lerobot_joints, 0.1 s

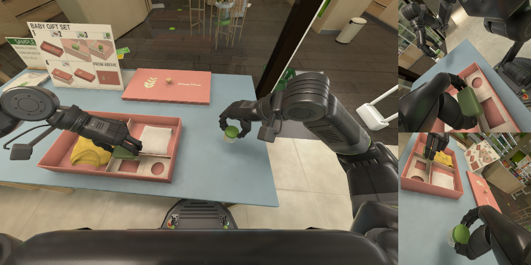R joints 55 46 -39 137 68 -89 22, 358 -112 142, 0 0 -100, 63 77 0, 40, tips 16 19 124, 24 73 125, 6 74 126, -10 43 56, -22 41 51. L joints 73 84 -68 130 117 -67 -53, 296 244 118, 0 0 -100, 4 100 0, 65, tips 16 -5 125, 24 -85 126, 6 -86 125, -10 -43 56, -22 -42 51. Torso joints 239. Base. Head 0 52. Camera 110 0 515, 54 0 -84, 0 -100 0
{"right_j1.pos": 55.1, "right_j2.pos": 45.5, "right_j3.pos": -39.1, "right_j4.pos": 137.2, "right_j5.pos": 68.3, "right_j6.pos": -88.8, "right_j7.pos": 22.4, "right_grip.pos": 42, "right_thumb_x.pos": 15.6, "right_thumb_y.pos": 18.6, "right_thumb_z.pos": 124.4, "right_index_x.pos": 23.5, "right_index_y.pos": 73.4, "right_index_z.pos": 125.4, "right_middle_x.pos": 6.2, "right_middle_y.pos": 73.7, "right_middle_z.pos": 125.9, "right_ring_x.pos": -10.3, "right_ring_y.pos": 43.0, "right_ring_z.pos": 55.7, "right_little_x.pos": -21.8, "right_little_y.pos": 41.5, "right_little_z.pos": 50.8, "left_j1.pos": 73.0, "left_j2.pos": 84.2, "left_j3.pos": -67.5, "left_j4.pos": 129.7, "left_j5.pos": 117.1, "left_j6.pos": -67.4, "left_j7.pos": -52.9, "left_grip.pos": 68, "left_thumb_x.pos": 15.6, "left_thumb_y.pos": -5.2, "left_thumb_z.pos": 124.6, "left_index_x.pos": 23.7, "left_index_y.pos": -85.3, "left_index_z.pos": 125.5, "left_middle_x.pos": 6.2, "left_middle_y.pos": -85.5, "left_middle_z.pos": 125.1, "left_ring_x.pos": -10.4, "left_ring_y.pos": -43.2, "left_ring_z.pos": 55.6, "left_little_x.pos": -22.1, "left_little_y.pos": -42.2, "left_little_z.pos": 51.0, "t1.pos": 238.7, "forward.pos": 0.0, "left.pos": 0.0, "turn_left.pos": 0.0, "pan.pos": -0.1, "tilt.pos": 52.1}

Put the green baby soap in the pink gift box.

{"right_j1.pos": 56.1, "right_j2.pos": 42.9, "right_j3.pos": -40.7, "right_j4.pos": 137.5, "right_j5.pos": 66.8, "right_j6.pos": -89.6, "right_j7.pos": 24.3, "right_grip.pos": 27, "right_thumb_x.pos": 16.0, "right_thumb_y.pos": 33.6, "right_thumb_z.pos": 121.5, "right_index_x.pos": 22.6, "right_index_y.pos": 66.0, "right_index_z.pos": 124.3, "right_middle_x.pos": 6.2, "right_middle_y.pos": 66.7, "right_middle_z.pos": 124.3, "right_ring_x.pos": -10.5, "right_ring_y.pos": 43.3, "right_ring_z.pos": 55.5, "right_little_x.pos": -21.4, "right_little_y.pos": 41.4, "right_little_z.pos": 50.8, "left_j1.pos": 71.2, "left_j2.pos": 86.7, "left_j3.pos": -68.5, "left_j4.pos": 129.9, "left_j5.pos": 118.0, "left_j6.pos": -66.6, "left_j7.pos": -57.2, "left_grip.pos": 52, "left_thumb_x.pos": 15.9, "left_thumb_y.pos": -21.0, "left_thumb_z.pos": 124.5, "left_index_x.pos": 22.8, "left_index_y.pos": -77.0, "left_index_z.pos": 125.3, "left_middle_x.pos": 6.1, "left_middle_y.pos": -78.3, "left_middle_z.pos": 124.1, "left_ring_x.pos": -10.6, "left_ring_y.pos": -43.5, "left_ring_z.pos": 55.3, "left_little_x.pos": -21.4, "left_little_y.pos": -41.3, "left_little_z.pos": 50.7, "t1.pos": 238.7, "forward.pos": 0.0, "left.pos": 0.0, "turn_left.pos": 0.0, "pan.pos": -0.1, "tilt.pos": 52.1}
